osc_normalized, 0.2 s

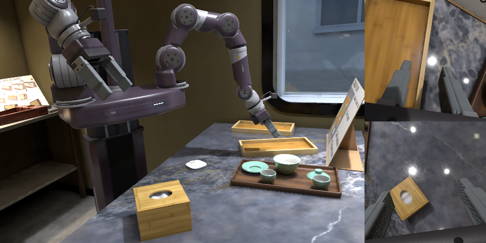R 418 -178 417, 43 39 -81, 67 -74 0, 94. L 259 558 105, 35 44 -83, 78 -62 0, 41. Base. Camera 1040 -410 503, -81 52 -26, 56 83 -8

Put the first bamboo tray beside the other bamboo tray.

[-0.001, -0.002, 0.000, 0.000, 0.000, 0.000, -1.00, 0.022, 0.027, -0.105, -0.002, -0.001, 0.014, 0.13, 0.000, 0.000, 0.000]
